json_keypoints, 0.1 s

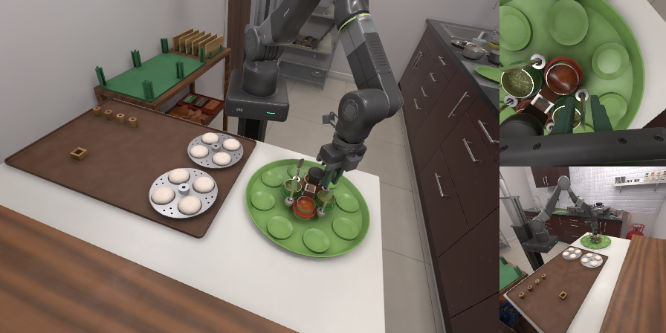R 589 203 71, 0 0 -100, -46 89 0, 22. Base. Camera 1092 -43 552, -74 4 -67, -4 99 10
{"arm": {"points": [588.8, 203.7, 191.4, 598.7, 184.7, 71.4, 579.1, 222.2, 71.3]}, "base": [0.0, 0.0, 0.000]}

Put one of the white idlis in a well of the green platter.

{"arm": {"points": [588.7, 203.9, 197.9, 598.7, 185.0, 77.9, 579.0, 222.5, 77.8]}}
